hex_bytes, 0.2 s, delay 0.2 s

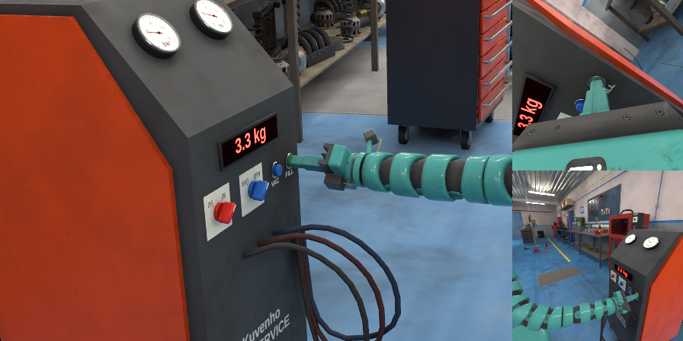R 49 563 1663, -86 0 50, 35 71 61, 0. Camera 1272, -2 33 94, 100 7 0

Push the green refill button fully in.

7F28046917F5806807A2E
